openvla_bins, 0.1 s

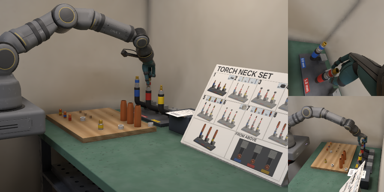R 20 -60 1622, -1 98 21, 46 -18 87, 12, tips 6 22 105, 20 56 106, 6 37 59. Base. Camera 396, 1 -98 -18

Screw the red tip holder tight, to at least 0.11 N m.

128 128 128 128 128 128 5 129 130 128 127 126 128 128 128 128 128 128 128
